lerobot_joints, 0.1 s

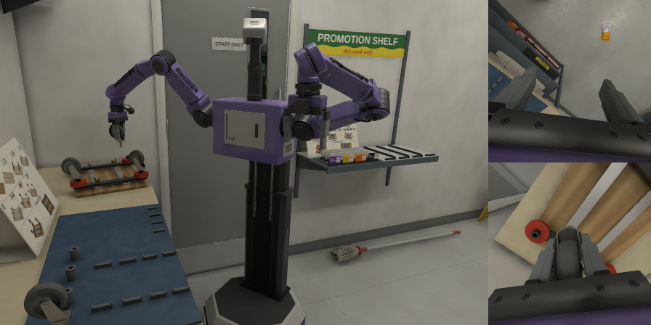R joints 152 21 -75 96 45 -70 3, 222 -676 202, 0 1 -100, 95 32 1, 35. L joints 151 68 55 97 58 142 151, 437 391 357, 0 0 -100, 0 100 0, 94. Torso joints 777. Base. Camera 1308 736 550, -82 -51 -27, -53 85 2
{"right_j1.pos": 152.3, "right_j2.pos": 21.0, "right_j3.pos": -74.6, "right_j4.pos": 95.8, "right_j5.pos": 44.7, "right_j6.pos": -70.1, "right_j7.pos": 2.8, "right_grip.pos": 37, "left_j1.pos": 151.4, "left_j2.pos": 68.1, "left_j3.pos": 54.7, "left_j4.pos": 97.3, "left_j5.pos": 57.8, "left_j6.pos": 142.3, "left_j7.pos": 150.9, "left_grip.pos": 100, "t1.pos": 777.3, "forward.pos": 0.0, "left.pos": 0.0, "turn_left.pos": 0.0}

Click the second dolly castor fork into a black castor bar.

{"right_j1.pos": 154.7, "right_j2.pos": 31.1, "right_j3.pos": -81.0, "right_j4.pos": 87.0, "right_j5.pos": 43.1, "right_j6.pos": -71.6, "right_j7.pos": -1.4, "right_grip.pos": 0, "left_j1.pos": 151.4, "left_j2.pos": 68.1, "left_j3.pos": 54.7, "left_j4.pos": 97.3, "left_j5.pos": 57.8, "left_j6.pos": 142.3, "left_j7.pos": 150.9, "left_grip.pos": 100, "t1.pos": 777.4, "forward.pos": 0.0, "left.pos": 0.0, "turn_left.pos": 0.0}
